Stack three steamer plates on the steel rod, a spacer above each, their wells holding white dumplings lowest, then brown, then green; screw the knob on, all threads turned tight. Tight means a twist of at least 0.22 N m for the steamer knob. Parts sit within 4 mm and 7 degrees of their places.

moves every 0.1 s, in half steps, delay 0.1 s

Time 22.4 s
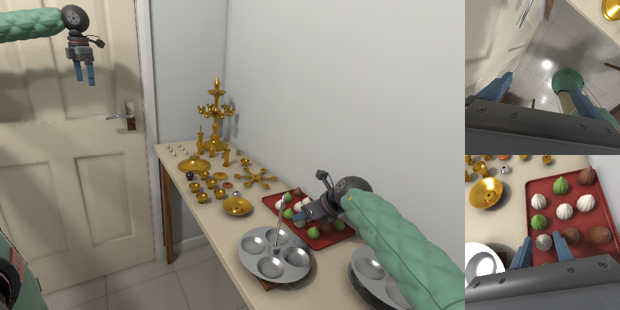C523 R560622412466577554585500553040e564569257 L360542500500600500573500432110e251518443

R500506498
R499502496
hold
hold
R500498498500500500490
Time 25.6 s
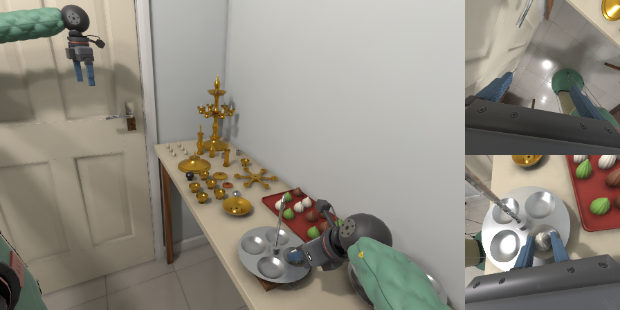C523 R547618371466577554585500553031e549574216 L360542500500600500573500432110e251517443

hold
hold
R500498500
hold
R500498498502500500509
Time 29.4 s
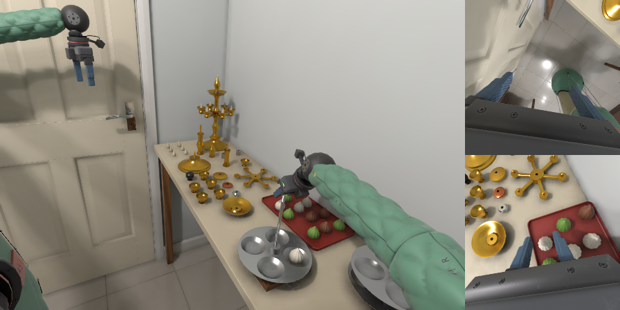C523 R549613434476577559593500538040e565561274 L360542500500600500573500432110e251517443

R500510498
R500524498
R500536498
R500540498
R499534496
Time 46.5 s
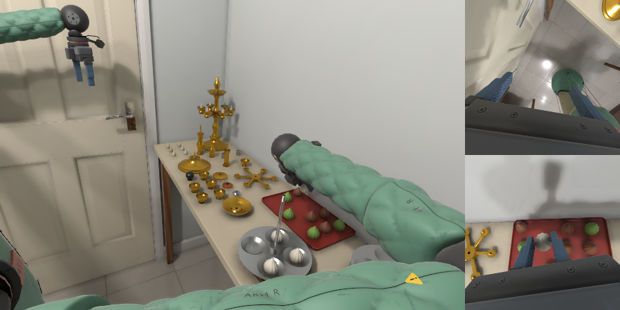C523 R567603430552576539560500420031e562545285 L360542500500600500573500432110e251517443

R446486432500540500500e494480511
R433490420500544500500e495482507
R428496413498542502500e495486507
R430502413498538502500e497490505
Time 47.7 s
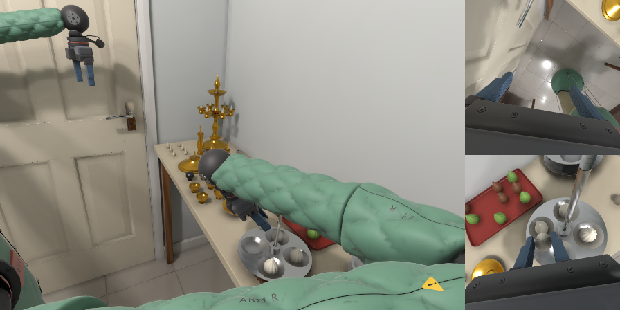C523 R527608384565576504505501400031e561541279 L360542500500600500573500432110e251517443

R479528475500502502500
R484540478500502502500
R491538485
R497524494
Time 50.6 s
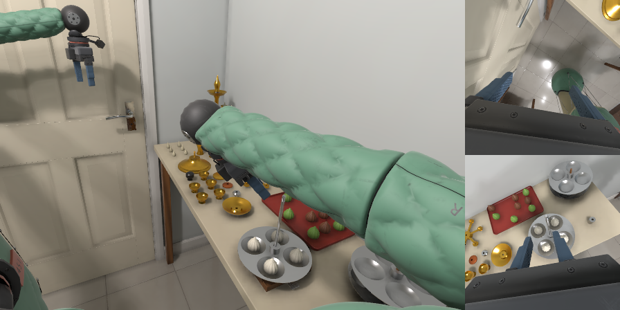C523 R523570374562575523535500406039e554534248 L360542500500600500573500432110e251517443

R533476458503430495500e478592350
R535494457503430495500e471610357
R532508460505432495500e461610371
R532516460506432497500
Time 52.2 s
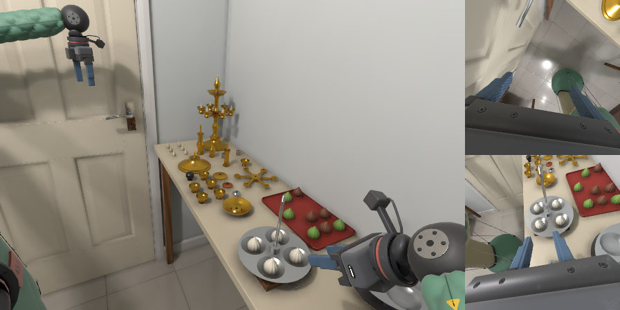C523 R549593338455565561581500559039e529583190 L360542500500600500573500432110e251517444

R512590476502470502500
R502568487500486500500
R497546494
R498520498
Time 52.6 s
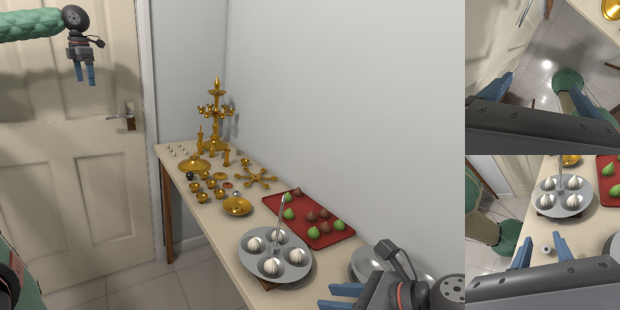C523 R551610333443564552568500573039e530584190 L360542500500600500573500432110e251517444

hold
hold
hold
hold
R496496501
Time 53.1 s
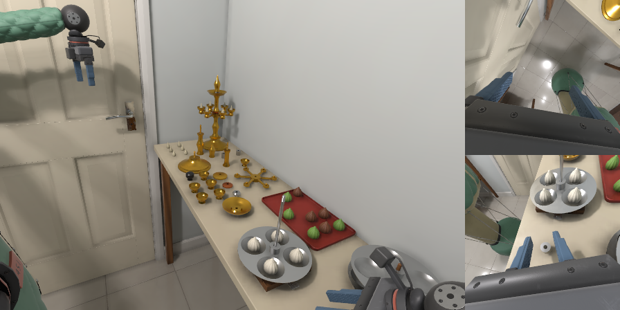C523 R551612333444564552568500573039e530584190 L360542500500600500573500432110e251517444

hold
R496496501
R498496500
hold
hold
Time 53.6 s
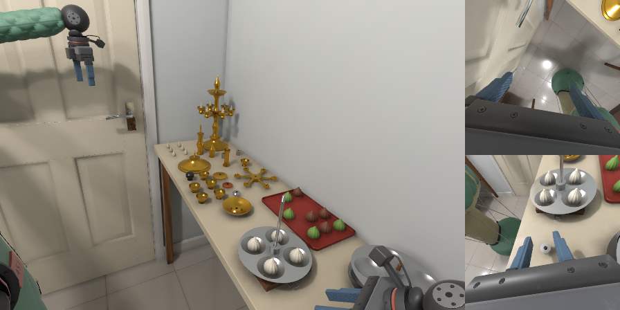C523 R551612334444564552568500573039e530583190 L360542500500600500573500432110e251517444

R498510498
R497526496
R497542496
R498552498
R498546498
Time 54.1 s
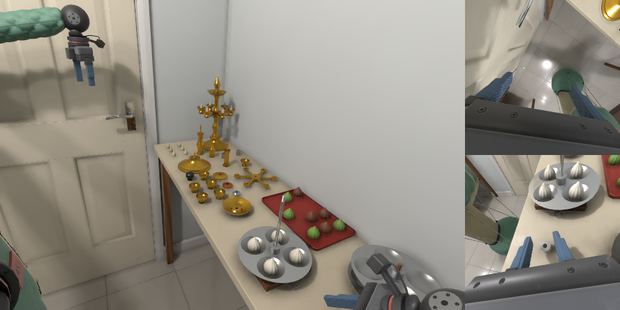C523 R551618333444564552568500573039e530584190 L360542500500600500573500432110e251517444

R500534500
R500516500
R498504498
hold
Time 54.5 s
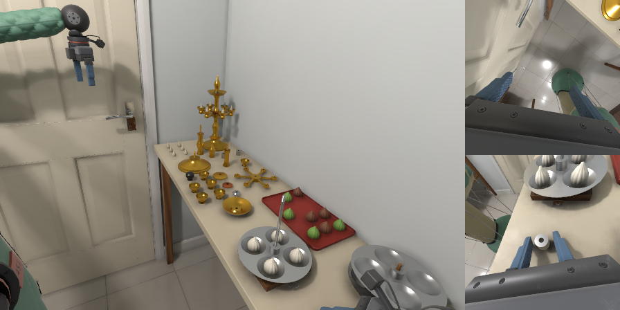C523 R551625333444564552568500573039e530584190 L360542500500600500573500432110e251517444

hold
R498498500500500500461
hold
hold
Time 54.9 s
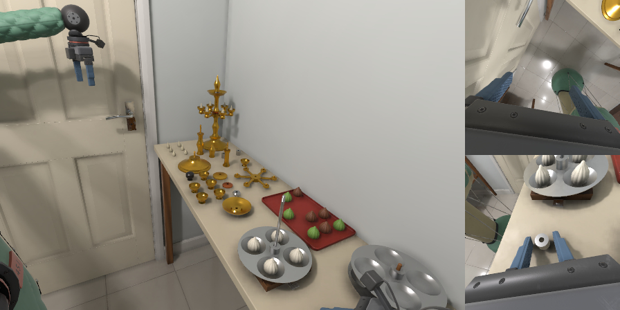C523 R551625333444564552568500573023e530584190 L360542500500600500573500432110e251517444

hold
R498496498
R498482498
R498460498
R497432505
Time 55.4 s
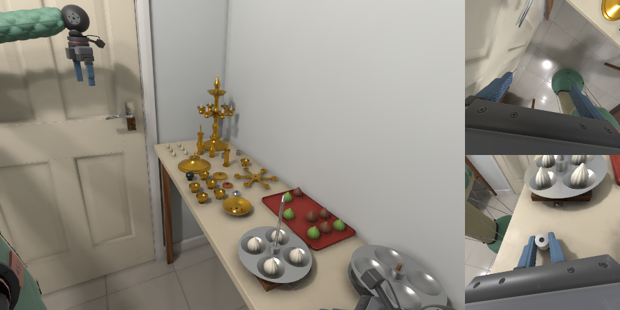C523 R551622333444564552568500573023e530584190 L360542499500600500573500432110e251517444

R492408514
R485398531
R478400547
R472406562
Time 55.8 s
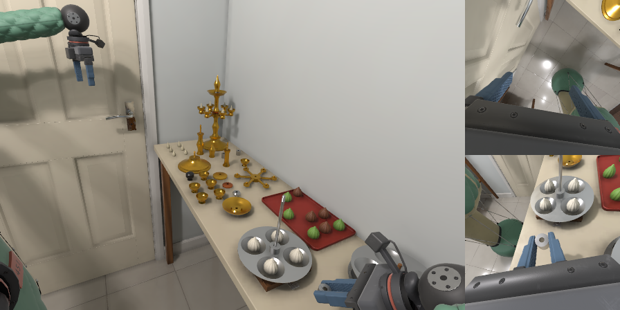C523 R549602340444564552568500573023e534580194 L360542499500600500573500432110e251517444

R468414573
R463420580e546450565
R463424580e545444569
R461424582e543440574
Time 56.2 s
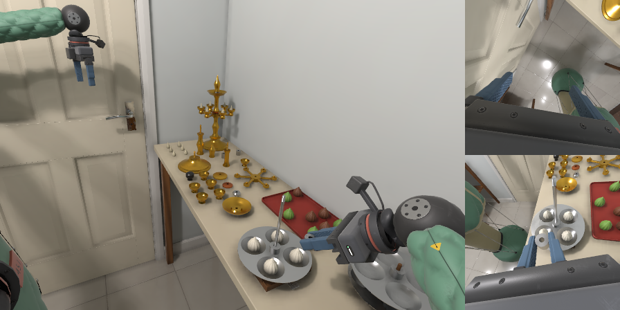C523 R542585356444564552568500574023e543570207 L360542500500600500573500432110e251517444

R463428581e539442574
R466434575502500500500e532442569
R469442566e528450566
R478466547
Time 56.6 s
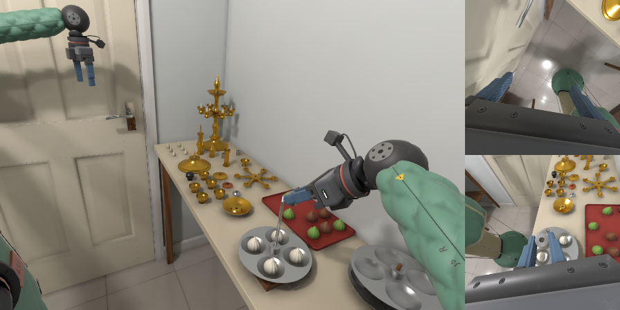C523 R534571373444564552568500574023e550559221 L360542500500600500573500432110e251517444

R488496522
R495508507
hold
hold
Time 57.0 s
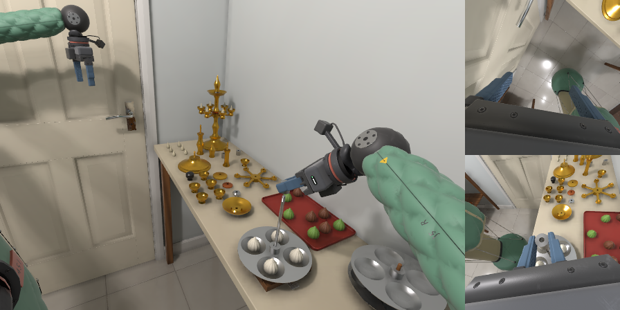C523 R533572376444564552568500574023e551557224 L360542500500600500573500432110e251517443

hold
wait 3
R499498496
hold
hold
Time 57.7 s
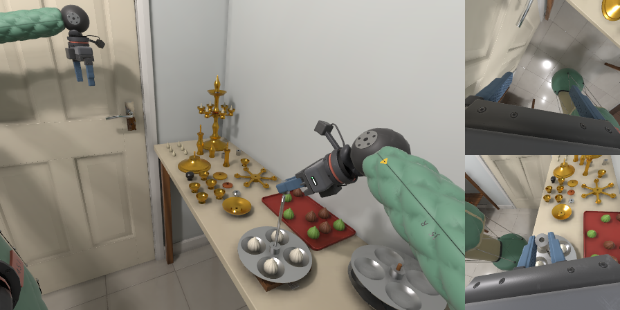C523 R533572376444564552568500574023e551558223 L360542500500600500573500432110e251517443

R500498498
hold
R500500498
R500508498
R498518498
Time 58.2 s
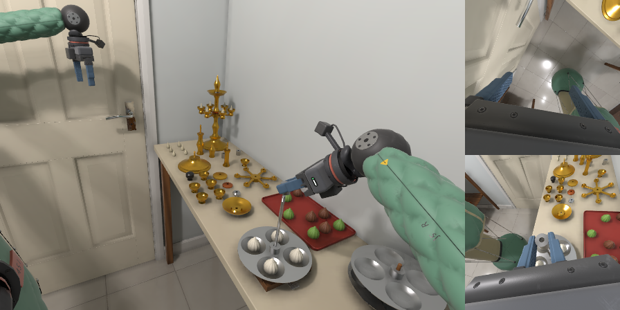C523 R533573376444564552568500574023e551558223 L360542500500600500573500432110e251517443

R498522498
R500520498
R500518498
R498514498
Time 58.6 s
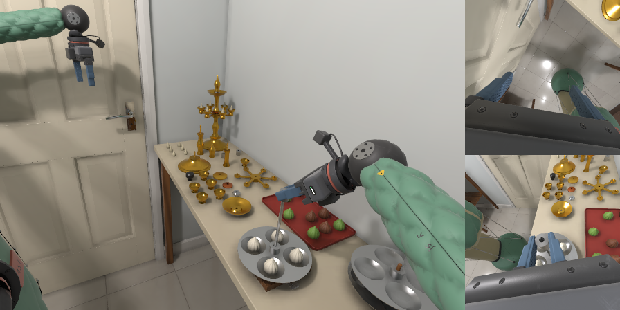C523 R533578376444564552568500574023e551560223 L360542500500600500573500432110e251517443

R498508498
hold
hold
R500518498
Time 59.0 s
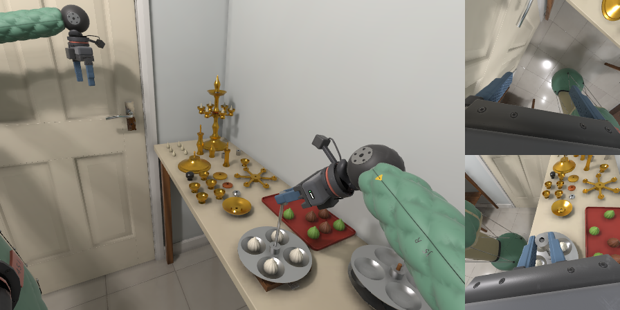C523 R533579376444564552568500573023e551560223 L360542500500600500573500432110e251517443

R500540498
R500562498e502510502
R500576498
R499584496
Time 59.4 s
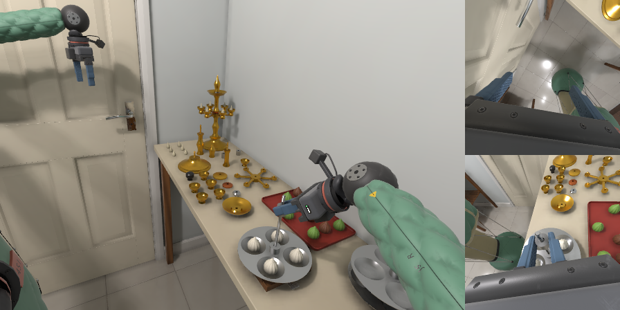C523 R533591376444564552568500574023e551563222 L360542500500600500573500432110e251517443

R499586496
R500574498
R498564498e506510509
R498542498e504500510
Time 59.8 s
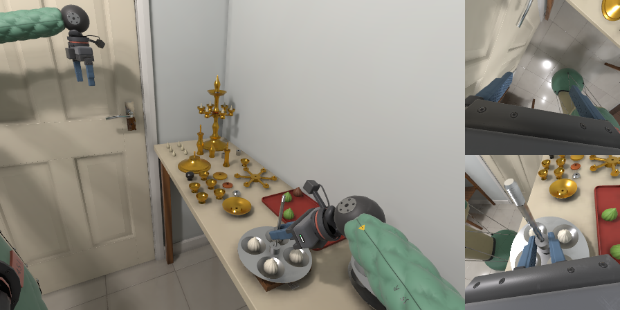C523 R533609376443564552568500574023e551567222 L360542500500600500573500432110e251517443

R500524498
R500508498
hold
hold
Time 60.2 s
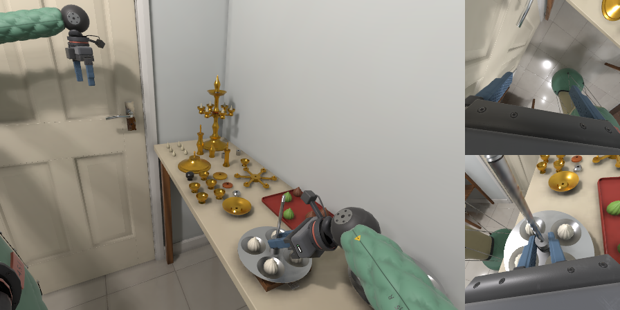C523 R533612376444564552568500574023e551567222 L360542500500600500573500432110e251518443

hold
R500498498500500500523
hold
hold
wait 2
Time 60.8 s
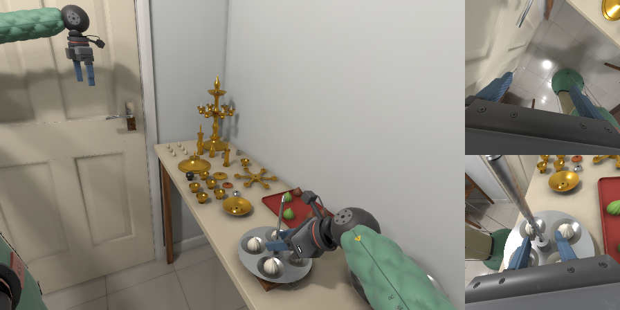C523 R533612376444564552568500574046e551567222 L360542500500600500573500432110e251518443

hold
R505490493
R514480485
R528472477
R545468470500502500500
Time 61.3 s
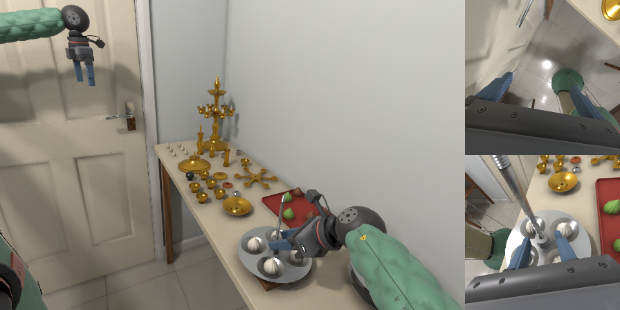C523 R537609373444564552568500573046e550568219 L360542500500600500573500432110e251518443

R564470471500506500500
R578476472500512500500
R589482474500514500500e494498487
R597486475500514500500
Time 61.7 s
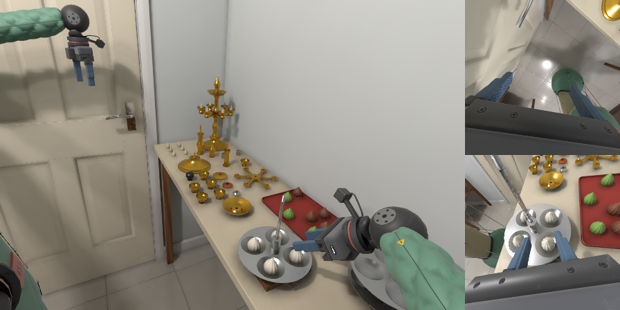C523 R553604367448564556573500568046e548569215 L360542500500600500573500432110e251517443

R599486477500516500500
R601490476500516498500
R603486476500516498500
R605486476500516500500
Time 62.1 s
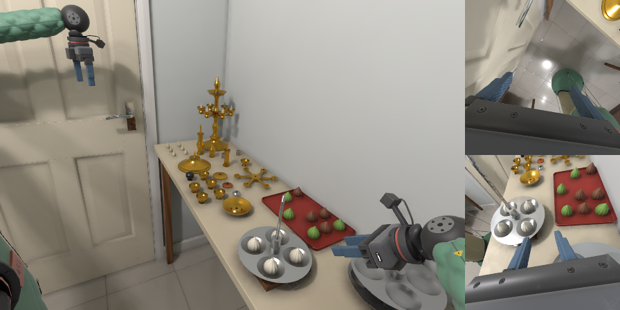C523 R576602362454564562580500559046e547570214 L360542500500600500573500432110e251517444

R599486477500516500500e506488513
R597488477500516498500
R580488480500514498500
R558492486500510500500
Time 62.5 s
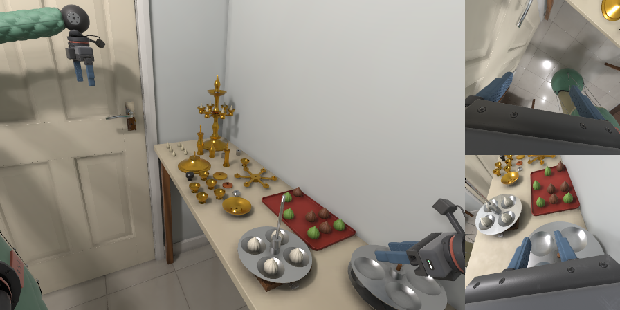C523 R596600357461564566586500550046e548569215 L360542500500600500573500432110e251517443

R535492492500506500500
R511496496
R500496498500502498500
hold
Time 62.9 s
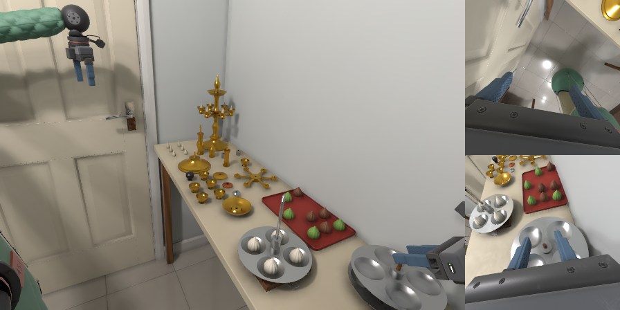C523 R601599356463564567588500548046e548569216 L360542500500600500573500432110e251517443

hold
hold
R498498500
hold
R496496501
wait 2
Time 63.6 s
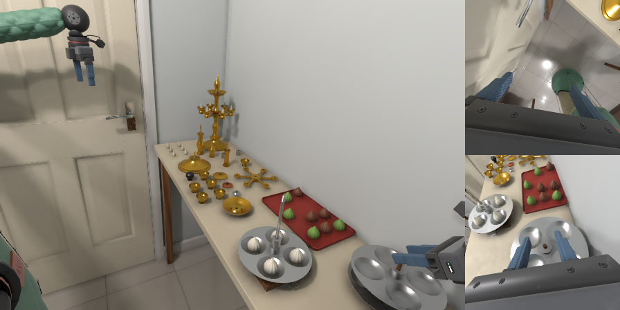C523 R601599357464564567588500547046e548569216 L360542500500600500573500432110e251517443

hold
R498512500
R498528500
R498540498
R498542498
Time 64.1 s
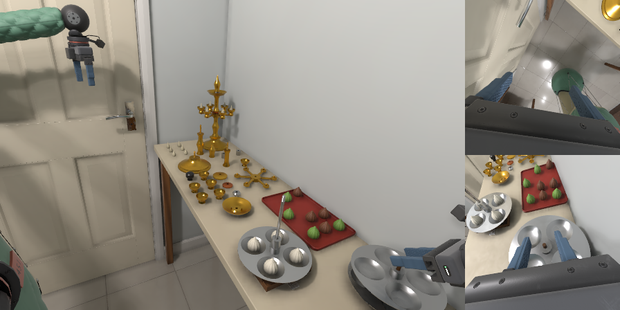C523 R601604357464564567588500547046e548570216 L360542500500600500573500432110e251517443

R498536498
R498524498
R498510498
hold
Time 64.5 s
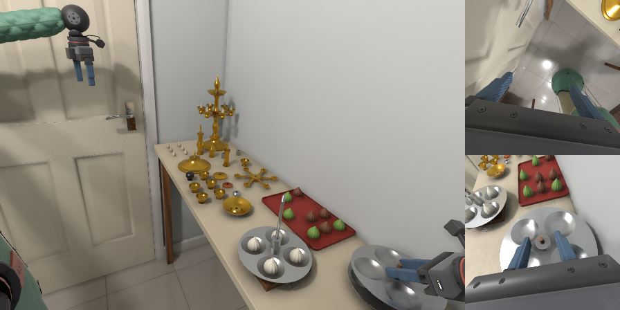C523 R601611357464564567588500547046e548571216 L360542499500600500573500432110e251517443

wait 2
R498496500
R498496500500500500460
R498496500500500500460
R498496498500500500460
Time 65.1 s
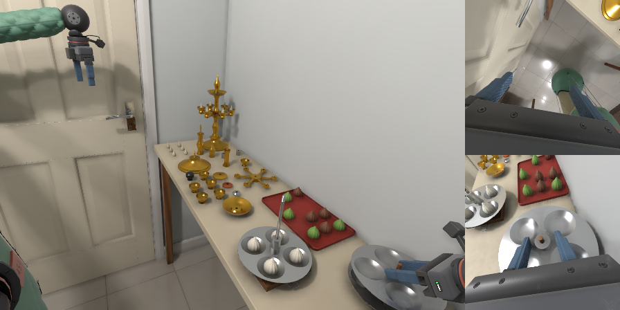C523 R601611357464564567588500547035e549571216 L360542500500600500573500432110e251517443

R498496498500500500465
hold
hold
R498486500
R498470500
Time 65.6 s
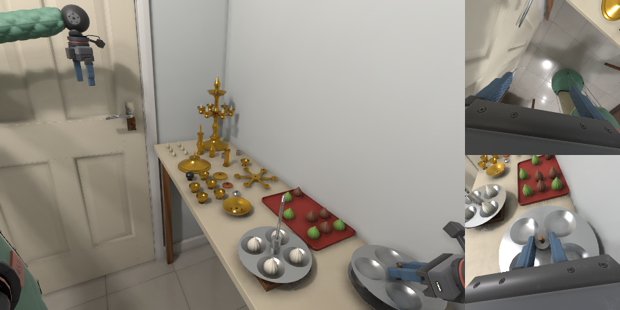C523 R601611357464564567588500547026e549571216 L360542499500600500573500432110e251517443

R498452500e504482510
R498440498
R498434498
R498438498
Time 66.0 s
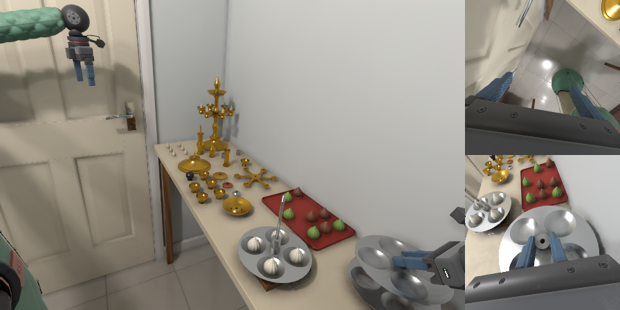C523 R601600357464564567588500547026e548568216 L360542499500600500573500432110e251517443

R492434501
R481430505
R465430510
R453434512
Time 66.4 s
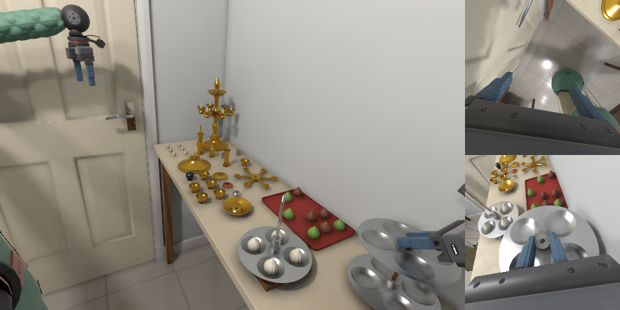C523 R597586358464565567588500547026e548567216 L360542499500600500573500432110e251517443

R451446513
R459460511
R457470511e501488504
R442462516e498488498
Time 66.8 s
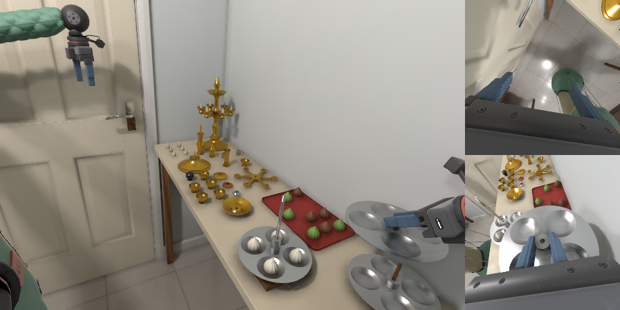C523 R588578360464564567588500547026e547565215 L360542500500600500573500432110e251517443

R422454520e498488498
R407452524
R399456528
R397464528
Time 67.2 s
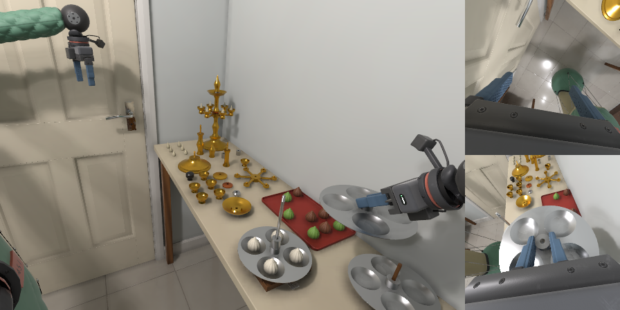C523 R570569366464565567588500547026e547563214 L360542499500600500573500432110e251517443

R395472528
R393476529e504484510
R395484528e504480513
R403488525e504478513
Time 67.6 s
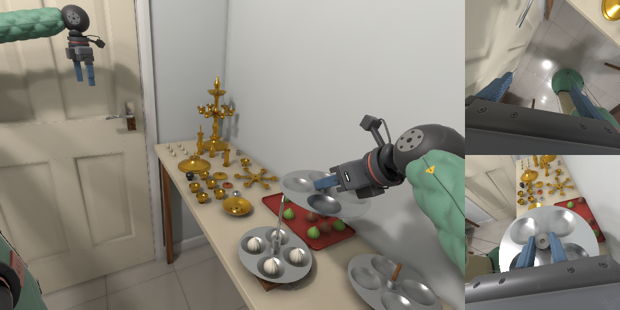C523 R547565372464565567588500547026e547561215 L360542500500600500573500432110e251517443

R420494520
R446498514
R469506507
R482518503
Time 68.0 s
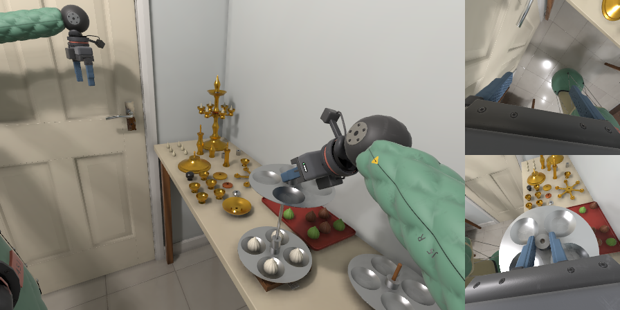C523 R535565376464565567588500547026e547559216 L360542500500600500573500432110e251517443

R490520500
hold
hold
hold
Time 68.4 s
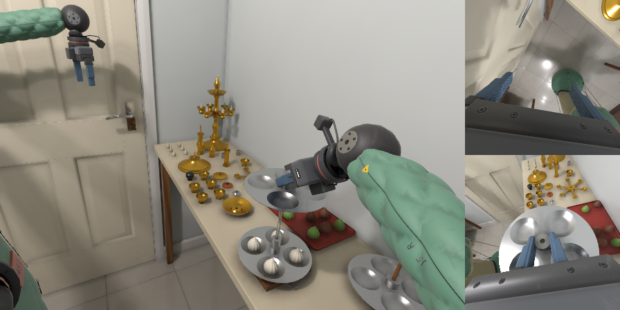C523 R534568376464564567588500547026e547559216 L360542500500600500573500432110e251517443

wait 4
R500508498
R498518498
R498520498
R500518498
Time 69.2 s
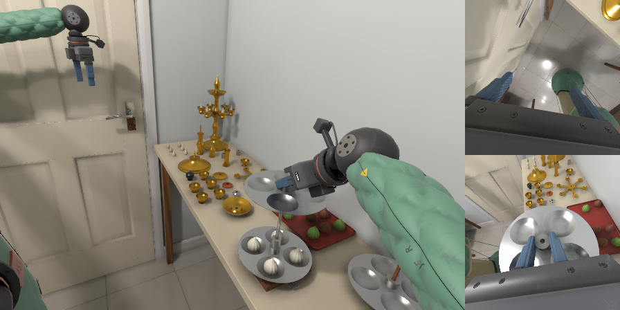C523 R533571376464564567588500547026e547561216 L360542500500600500573500432110e251517443

R499518496
R499518496
R500510498
hold
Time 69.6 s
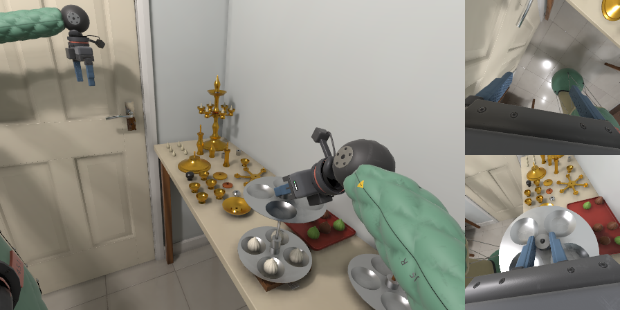C523 R534575376464564567588500547026e547562215 L360542500500600500573500432110e251517443

R498496498
hold
hold
hold
R500512498
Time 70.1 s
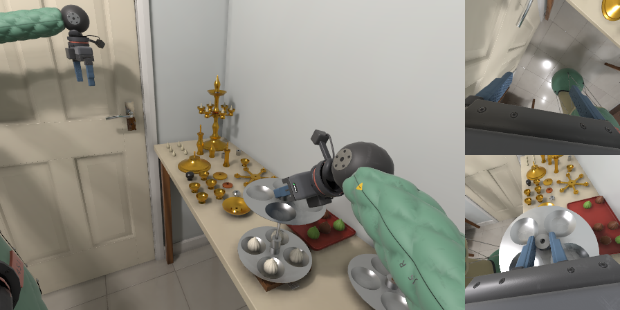C523 R533575376464564567588500547026e547562215 L360542500500600500573500432110e251517443

R500530498
R500550498
R500564498
R497572496e500510498
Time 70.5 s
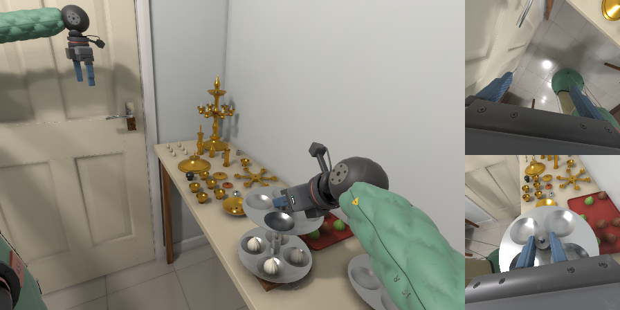C523 R534586376464564567588500547026e547565214 L360542500500600500573500432110e251517444

R497572496
R500558498
R500548498
R500532498
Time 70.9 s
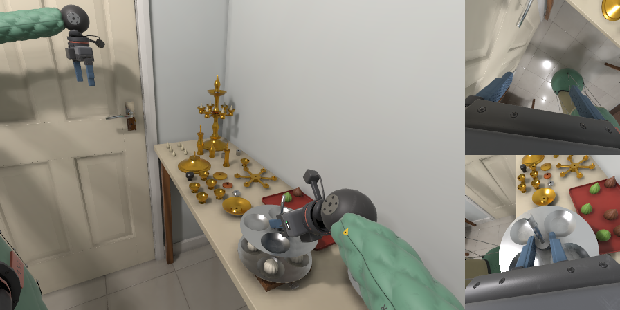C523 R534600376464564567588500547026e547568213 L360542500500600500573500432110e251517443

R498516498
R498506498
hold
hold
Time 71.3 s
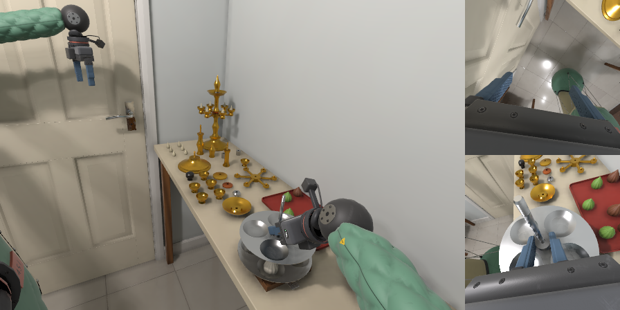C523 R534603376464564567588500547026e547569213 L360542500500600500573500432110e251517443

R500498498500500500520
hold
hold
hold
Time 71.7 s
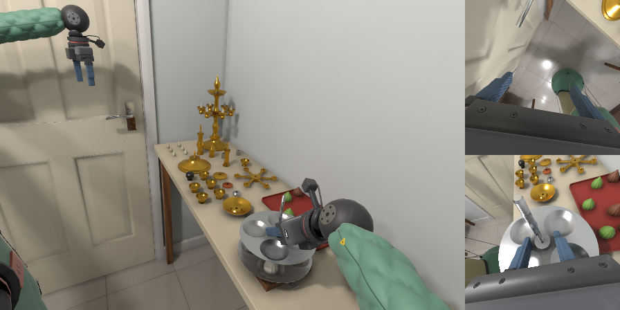C523 R534603376464564567588500547046e547569213 L360542500500600500573500432110e251517443

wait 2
R505484485500500500494
R516472473500502500500
R536464471498510498500
R550464481495520497500
